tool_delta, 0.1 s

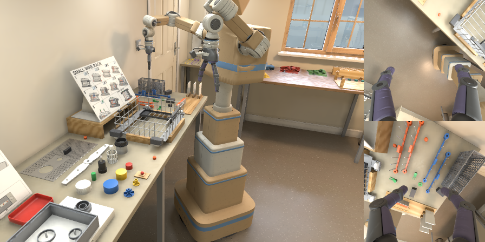R -219 471 1888, 1 100 -1, -8 1 100, 71, tips 0 -44 146, 0 44 147. L 120 327 1054, 0 100 0, -40 0 92, 126, tips 0 75 146, 0 -74 147. Base. Camera 725, 1 43 90, 100 -3 0

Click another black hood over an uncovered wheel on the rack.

R501499500500500500501t500499500i500500500 L501500500500500500500 B494496488
